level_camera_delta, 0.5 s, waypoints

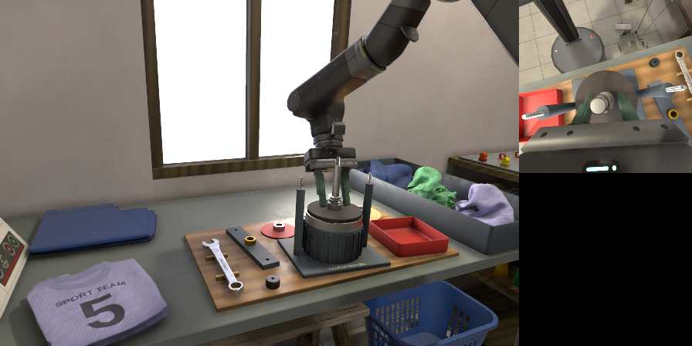R 176 280 757, 8 88 -46, -98 0 -17, 45. Base. Camera 423, 0 28 96, 100 -2 0

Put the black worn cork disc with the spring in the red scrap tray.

R500500500500500500455 B500500500
